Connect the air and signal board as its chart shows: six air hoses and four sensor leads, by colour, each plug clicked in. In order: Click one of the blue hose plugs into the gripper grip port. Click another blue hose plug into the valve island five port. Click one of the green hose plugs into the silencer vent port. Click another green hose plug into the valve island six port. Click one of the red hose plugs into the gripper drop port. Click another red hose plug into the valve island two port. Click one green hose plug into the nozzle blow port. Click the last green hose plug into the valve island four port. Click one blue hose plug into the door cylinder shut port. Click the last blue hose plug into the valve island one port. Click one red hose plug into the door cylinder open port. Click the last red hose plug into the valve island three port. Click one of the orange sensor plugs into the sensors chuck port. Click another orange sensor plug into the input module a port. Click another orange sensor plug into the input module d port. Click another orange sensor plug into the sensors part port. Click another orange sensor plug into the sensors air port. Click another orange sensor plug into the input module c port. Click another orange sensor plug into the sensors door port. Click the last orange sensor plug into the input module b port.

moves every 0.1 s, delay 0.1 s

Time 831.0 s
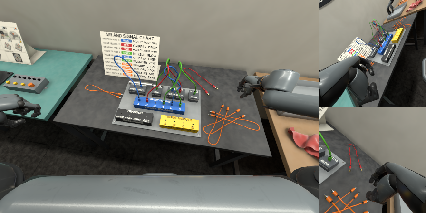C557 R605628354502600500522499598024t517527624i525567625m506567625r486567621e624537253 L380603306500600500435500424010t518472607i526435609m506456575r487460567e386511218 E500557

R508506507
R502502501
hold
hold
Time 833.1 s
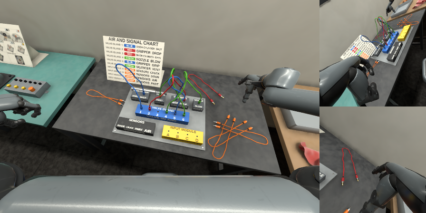C557 R609630357500600500526499597071t516487622i529605624m506544575r487540567e624540256 L380603306500600500435500424010t518472607i526435609m506456575r487460567e386511219 E500557

B553500514
B545500513
B534500510
B520500506
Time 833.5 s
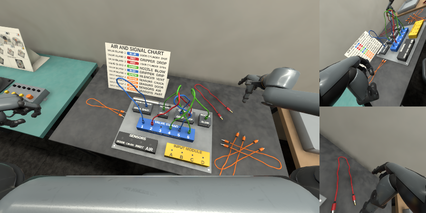C557 R609630357500600500526500597071t516487622i529605624m506544575r487540567e624540255 L380603306500600500435500424010t518472607i526435609m506456575r487460567e386511218 E500557

hold
hold
hold
hold
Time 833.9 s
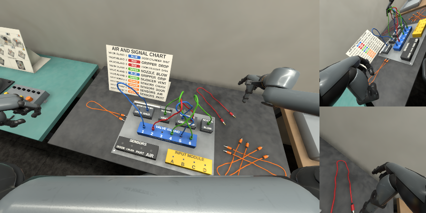C557 R609630357500600500526500597071t516487622i529605624m506544575r487540567e624540255 L380603306500600500435500424010t518472607i526435609m506456575r487460567e386511218 E500557

hold
hold
hold
hold
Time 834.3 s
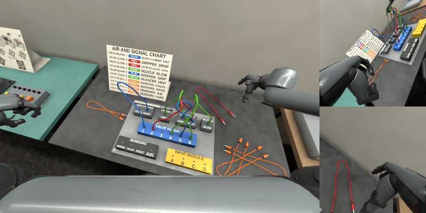C557 R609630357500600500526500597071t516487622i529605624m506544575r487540567e624540255 L380603306500600500435500424010t518472607i526435609m506456575r487460567e386511218 E500557

hold
hold
R492516513500503500500t500504501i499492501
R484531525500506500500t501510502i499486501
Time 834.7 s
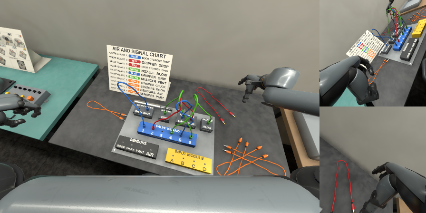C557 R609630357500600500526500597071t516487622i529605624m506544575r487540567e624540256 L380603306500600500435500424010t518472607i526435609m506456575r487460567e386511219 E500557

R480538530500507500500t500513502i498486499
R480538530500508500500t500513501i499488494
R480537528500508500500i499488486
R479536528501508500500i499489486
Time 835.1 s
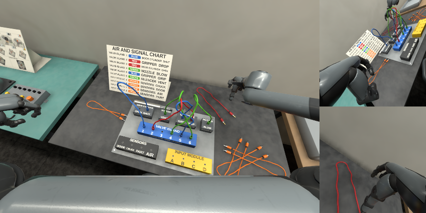C557 R601645368500600499536500593051t517499625i527588623m506544575r487540567e621556269 L380603306500600500435500424010t518472607i526435609m506456575r487460567e386511218 E500557

R480535527501507500500t500502496i499490490e476534529
R483534525501507500500t500506491i499490496e474530527
R488529518500506500500t500511484i499490499
R493521510500505500500t500510486i499489500
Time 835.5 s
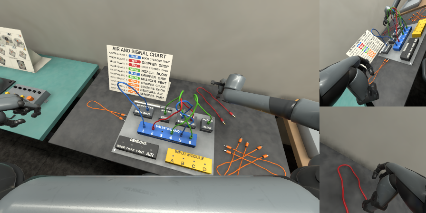C557 R593660380500600500546500589037t517506621i526574609m506544575r487540567e611571282 L380603306500600500435500424010t518472607i526435609m506456575r487460567e386511219 E500557

R497510504t500510491i499495500
Rt500510497i499496500
R500500499t500512500
Rt500510500
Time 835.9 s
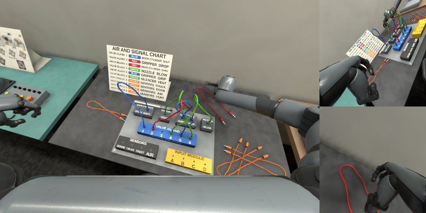C557 R591666383500600499550501587019t517519608i526565609m506544575r487540567e606576285 L380603306500600500435500424010t518472607i526435609m506456575r487460567e386511219 E500557

Rt501500500i500496499m500500499r500500499
Rt501505497i499490495m500500497r500500497
Rt500501500i500501500m500499500r500501500
R501501500i500503501m500500501
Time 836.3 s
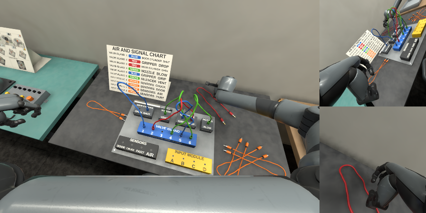C557 R591666383500600500550501587009t518526607i525560608m506544574r487540566e606576285 L380603306500600500435500424010t518472607i526435609m506456575r487460567e386511218 E500557

R502511501t499501501
R504521501501501499500i500502501
R504524501t500501500
R503522501
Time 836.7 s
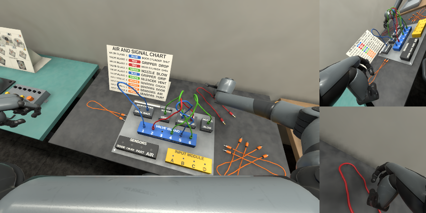C557 R592671383500600500550500587007t517529608i525562609m506544575r487541567e604579286 L380603306500600500435500424010t518472607i526435609m506456575r487460567e386511219 E500557

R502518500
R501515500500501500500
R501511500
R500508500
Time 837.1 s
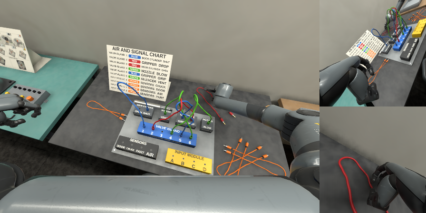C557 R593679383500600500551500586007t517530608i525563609m506544575r487541567e600584287 L380603306500600500435500424010t518472607i526435609m506456575r487460567e386511219 E500557

hold
hold
hold
R500502499t500502500i500499502
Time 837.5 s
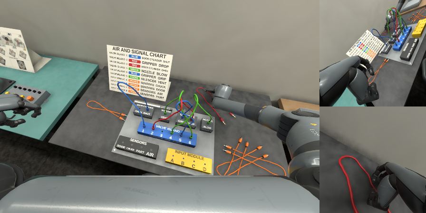C557 R594680384501600501551499586007t517530608i525562608m506544575r487541567e599586287 L380603306500600500435500424010t518472607i526435609m506456575r487460567e386511219 E500557

R500501499t500505500i500497501
Ri500496501
Ri500496501
Rt500503500i500496501
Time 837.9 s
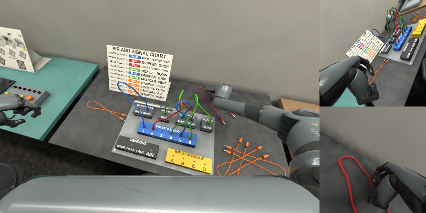C557 R594680384501600501551499586001t517534608i525559608m506544575r487541567e599585287 L380603306500600500435500424010t518472607i526435609m506456575r487460567e386511219 E500557

Ri500496501
Rt500503500i500495500
Rt500504500i500499500
Rt500504500i500501500
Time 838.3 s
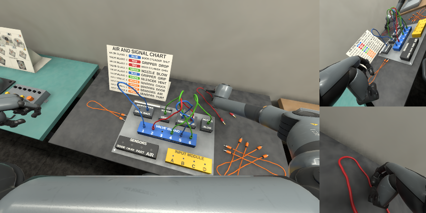C557 R594680384501600501551499586000t517536608i525555609m506544575r487541567e599585287 L380603306500600500435500424010t518472607i526435609m506456575r487460567e386511219 E500557

Rt500505499
Rt501505499
Rt501505499
hold
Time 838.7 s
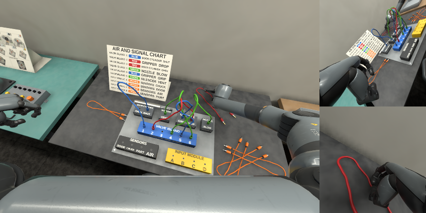C557 R594680384501600501551499586000t516539608i525557609m506544575r487541567e599585287 L380603306500600500435500424010t518472607i526435609m506456575r487460567e387511219 E500557

Rt501502498i500498499m500500499r500499499
Rt502504497i500495498m500500497r500500497
Rt502506496i499493497
R500501499m500500497r500500497
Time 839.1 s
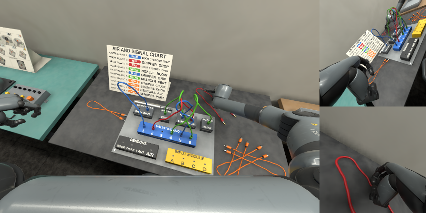C557 R594680384501600501551499586000t517540607i525556608m506544573r487540565e599585287 L380603306500600500435500424010t518472607i526435609m506456575r487460567e386511219 E500557

R500497498m500500497r500500497
R501492498m500500497
R502487497501500501500m500500497r500500497e511489497
R503482496501500502500m500500497r500500497
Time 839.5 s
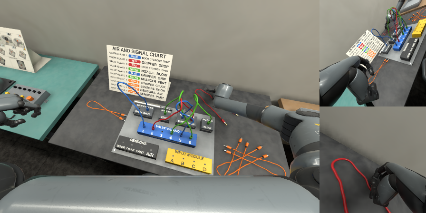C557 R594678383500600500551499586000t517543606i524552607m506544570r487541562e601584286 L380603306500600500435500424010t518472607i526435609m506456575r487460567e386511219 E500557

R504475494502500503500t501504499m500500497
R505469492502500504500m500500497r500501497
R506464489502500504500i500497499m500500497
R506460488502499505500m500500497r500501498
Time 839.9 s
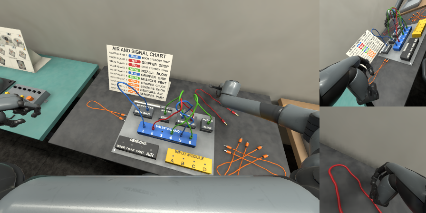C557 R595666380496600504551499586000t517543606i524553607m506544566r487541558e608577282 L380603306500600500435500424010t518472607i526435609m506456575r487460567e386511218 E500557

R508457487503499506500t501501500i500499500m500500497r500501498e523467479
R506470490502500504500t501500500m500501500r500501500e515475485
R502488496i500499500m500500502r500500502
Ri500499500m500500504r500499503
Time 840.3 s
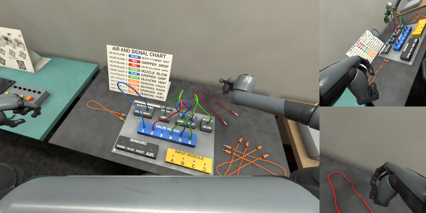C557 R598652376490599507551499586000t517542607i524553608m506545564r486542557e617565274 L380603306500600500435500424010t518472607i526435609m506456575r487460567e386512219 E500557

Rr500499503
Rm500500503
Ri500499499
R499501500500502500500r500500501
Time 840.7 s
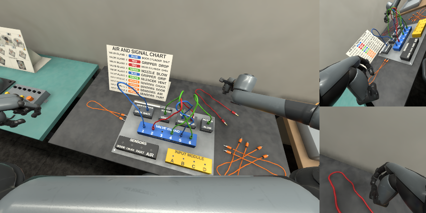C557 R598652376490599507551499586000t517542607i524553609m506544568r487541560e617565273 L380603306500600500435500424010t518472607i526435609m506456575r487460567e386511218 E500557

R493511504498510498500t500497500i500502500m500500502r500500502
R487522508497519496500t500491501i501507501m500499504r500499504
R484526509496523495500t500488501i501510501m500500505r500499505
R486524508495523495500i501508500m500500505r500499505
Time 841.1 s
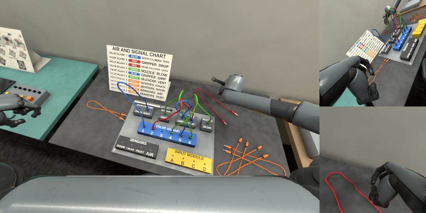C557 R594658378494600505566500575000t517537607i525557609m506544571r487541563e613571278 L380603306500600500435500424010t518472607i526435609m506456575r487460567e386511219 E500557

R490519505496519496500
R495513502497514497500i500501500
R499506500498508498500
R500502499
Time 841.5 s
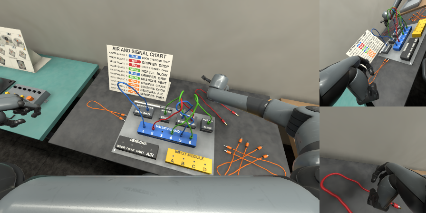C557 R591665379500600500583500556007t517530608i525563609m506544575r487540567e602580287 L380603306500600500435500424010t518472607i526435609m506456575r487460567e387511218 E500557

hold
R500500500
R500502501
R502511502
R504520502e492507503
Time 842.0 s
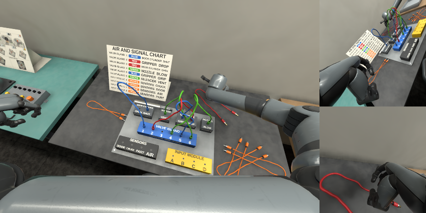C557 R591666379500600500584500555007t517530608i525563609m506544575r487540567e601581288 L380603306500600500435500424010t518472607i526435609m506456575r487460567e386511219 E500557

R505524502501500500500e491508503
R504522502
R502519501
R501516500
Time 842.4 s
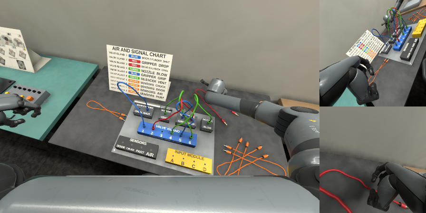C557 R593675380500600500584500555007t517530608i525563609m506544575r487540567e597585290 L380603306500600500435500424010t518472607i526435609m506456575r487460567e386511218 E500557

R501511500
R500507499
R501504500
R500502500
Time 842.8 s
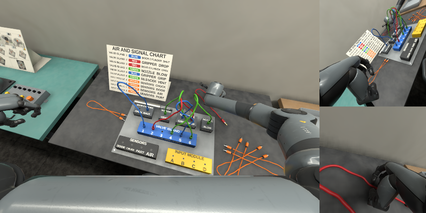C557 R593680380500600500584499555007t517530608i525563609m506544575r487540567e594588290 L380603306500600500435500424010t518472607i526435609m506456575r487460567e386511218 E500557

Rt501500500
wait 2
R500502500
R500503500
R500503500
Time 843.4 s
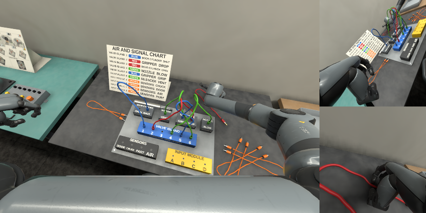C557 R593681381500600501584499555007t517530607i525563609m506544575r487540567e594588290 L380603306500600500435500424010t518472607i526435609m506456575r487460567e386511219 E500557

hold
hold
Rt500504500i500495500
R500502500
hold
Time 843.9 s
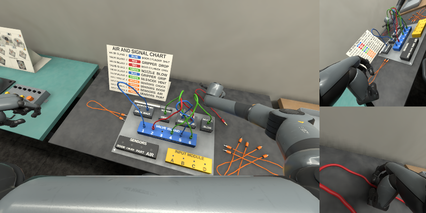C557 R593681381500600501584499555006t517530607i525562609m506544575r487540567e593588290 L380603306500600500435500424010t518472607i526435609m506456575r487460567e387511219 E500557

Ri500495500
Rt500502501
Ri500496501
Rt500503501i500496501
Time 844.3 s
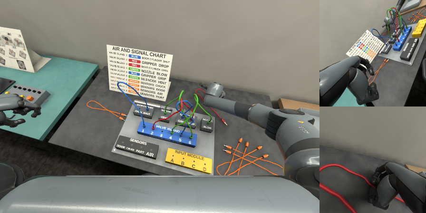C557 R593681381500600501584499555000t517534607i525556608m506544575r487540567e593588290 L380603306500600500435500424010t518472607i526435609m506456575r487460567e386511219 E500557

Rt500503500i500495500
R501502499t500504500i500495499
Rt500504500i500495499
Rt500501499i500498499
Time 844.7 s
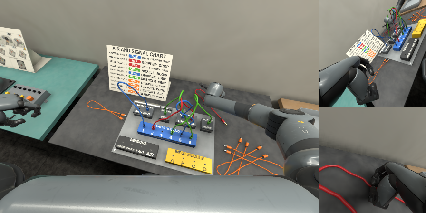C557 R593681381500600501584499555000t518536608i524552610m506544575r487540567e594588290 L380603306500600500435500424010t518472607i526435609m506456575r487460567e387511219 E500557

Rt500504498i500495497m500500498r500500498
Rt500507497i499493496m500500497r500500497
Ri499493496
Rm500500497r500500497
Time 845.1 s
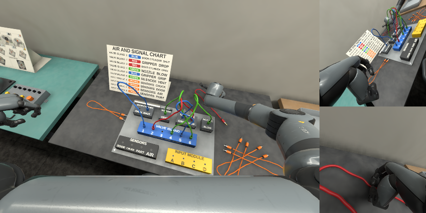C557 R593681381500600501584499555000t518535608i524552609m506544573r487540565e594588290 L380603306500600500435500424010t518472607i526435609m506456575r487460567e387511219 E500557

R501498499m500500497r500500497
R501494499500500501500m500500497r500500497
R501487500501500501500m500500497r500500497
R501480500502500501500m500500497r500500497
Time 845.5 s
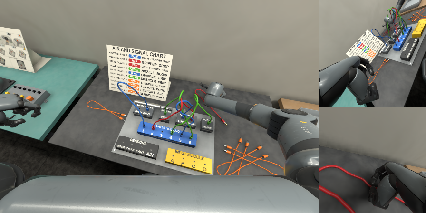C557 R593680380500600501584500555000t518536608i524552610m506544570r487540562e595587289 L380603306500600500435500424010t518472607i526435609m506456575r487460567e386511218 E500557

R500472499503500502500m500500497
R501466498503500502500m500500497r500501498e521480492
R501460498504500503500m500500497r500501498e523476491
R501456498504500504500
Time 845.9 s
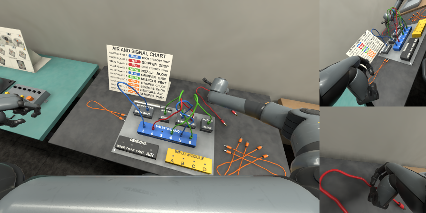C557 R593668380498600505584499555000t518536608i524552610m506544566r487540559e602582287 L380603306500600500435500424010t518472607i526435609m506456575r487460567e386511219 E500557

R501452498504500504500m500501498r500501499
R502449498505499504500
R502447498505499503500t501507496r500501499e519471486
R503447497504499503500r500501499
